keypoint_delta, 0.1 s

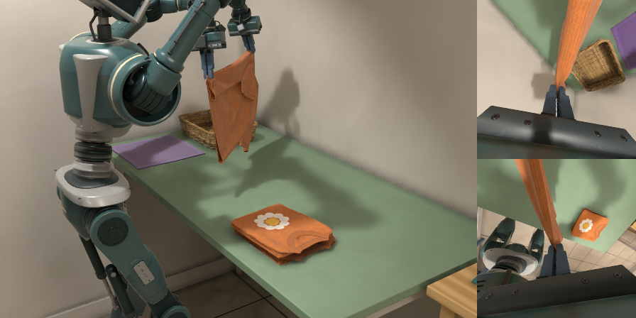R -91 379 1662, 8 97 -22, 94 -14 -29, 4. L 43 380 2067, 24 92 32, -93 13 33, 5. Base. Camera 1579, 0 36 93, 100 1 0

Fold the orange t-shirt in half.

R500500500495500502504499499 L500500500504499499495501502 B500500500
